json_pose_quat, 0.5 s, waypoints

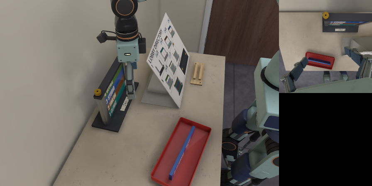R 520 143 299, 0 1 -100, 27 -96 -1, 137. Base. Camera 309 646 812, 24 -65 -72, -96 -29 -7
{"arm": {"position": [0.520, 0.143, 0.299], "rotation": [0.003, -0.991, -0.137, -0.001], "gripper": 0.137}, "base": [0.000, 0.000, 0.000]}

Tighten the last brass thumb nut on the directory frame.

{"done": true}
